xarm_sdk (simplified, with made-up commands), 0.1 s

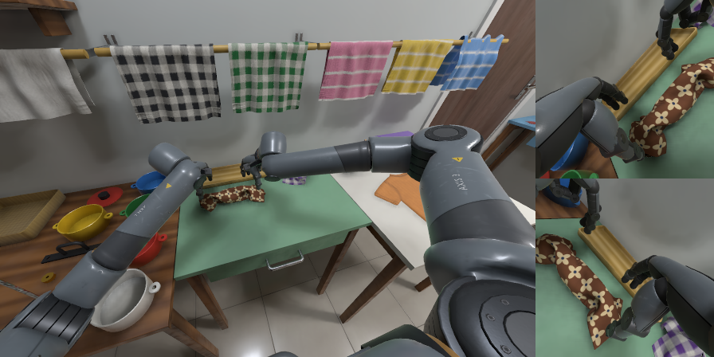R 657 -125 868, 2 2 -100, 96 29 3, 75, tips 17 1 123, 28 92 125, 6 93 124, -13 41 67. L 665 51 873, 4 -1 -100, -96 28 -4, 78, tips 17 1 124, 28 -94 125, 6 -94 125, -13 -41 67. Base. Head -17 40. Camera 132 -25 1319, 73 -23 -64, -30 -95 0
right.set_servo_cartesian([657.0, -124.9, 867.7, 178.3, -0.6, 106.9])
right.set_gripper_position(663)
right.move_thumb(16.9, 1.2, 123.4)
right.move_index(27.7, 92.4, 124.7)
right.move_middle(5.6, 92.8, 124.4)
right.move_ring(-13.2, 40.7, 66.6)
left.set_servo_cartesian([664.7, 51.2, 872.8, -177.8, 0.3, -106.3])
left.set_gripper_position(688)
left.move_thumb(16.7, 0.6, 123.7)
left.move_index(27.8, -93.6, 125.2)
left.move_middle(5.6, -93.7, 124.7)
left.move_ring(-13.1, -40.6, 66.8)
base.move(0.0, 0.0, 0.0)
head.move(-17.3, 40.0)

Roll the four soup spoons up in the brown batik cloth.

right.set_servo_cartesian([656.1, -138.2, 867.5, 178.8, -0.9, 105.9])
right.set_gripper_position(702)
right.move_thumb(16.9, -1.8, 123.4)
right.move_index(27.6, 94.8, 124.6)
right.move_middle(5.6, 94.6, 124.4)
right.move_ring(-13.2, 40.7, 66.7)
left.set_servo_cartesian([666.0, 62.2, 872.6, -178.4, 0.1, -105.9])
left.set_gripper_position(704)
left.move_thumb(16.9, 1.0, 123.7)
left.move_index(27.7, -94.7, 125.2)
left.move_middle(5.6, -94.6, 124.7)
left.move_ring(-13.2, -40.7, 66.2)
